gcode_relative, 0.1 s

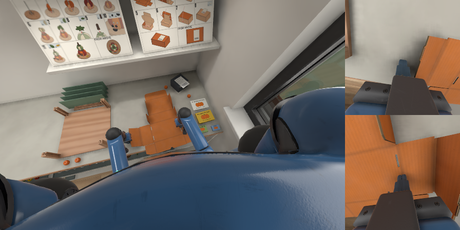R 386 -149 16, 6 2 -100, 7 -100 -2, 0. L 358 245 13, 8 -1 -100, 7 -100 1, 0. Base. Camera 89 -14 830, 44 -11 -89, -23 -97 0

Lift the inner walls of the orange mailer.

T1 G91 G1 X0.1 Y-0.8 Z-2.1 A3.9 B0.3 C0.0 S5.0
T2 G91 G1 X0.3 Y-1.4 Z11.0 A-2.2 B-1.1 C0.2 S0.0
